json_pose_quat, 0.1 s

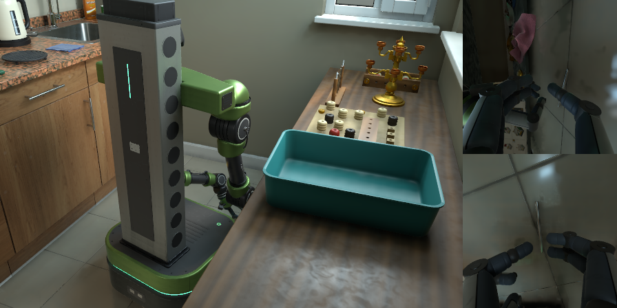R 507 -138 69, 0 0 -100, 0 -100 0, 19, tips 0 -18 129, 12 17 131, -12 17 131. L 451 -89 105, 1 -91 -42, -1 42 -91, 24, tips 0 21 145, 12 -20 146, -12 -20 147. Base. Camera -1063 -956 1376, 75 47 -46, 55 -84 3
{"right": {"position": [0.507, -0.138, 0.069], "rotation": [0.001, -1.000, -0.002, -0.001], "gripper": 0.019, "thumb": [0.000, -0.018, 0.129], "index": [0.012, 0.017, 0.131], "middle": [-0.012, 0.017, 0.131]}, "left": {"position": [0.451, -0.089, 0.105], "rotation": [0.002, -0.004, 0.844, -0.537], "gripper": 0.024, "thumb": [0.000, 0.021, 0.145], "index": [0.012, -0.020, 0.146], "middle": [-0.012, -0.020, 0.147]}, "base": [0.000, 0.000, 0.000]}

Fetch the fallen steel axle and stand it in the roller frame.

{"right": {"position": [0.507, -0.138, 0.056], "thumb": [0.000, -0.019, 0.129], "index": [0.012, 0.018, 0.131], "middle": [-0.012, 0.018, 0.131]}, "left": {"position": [0.452, -0.089, 0.091], "gripper": 0.023}, "base": [0.000, 0.000, 0.001]}
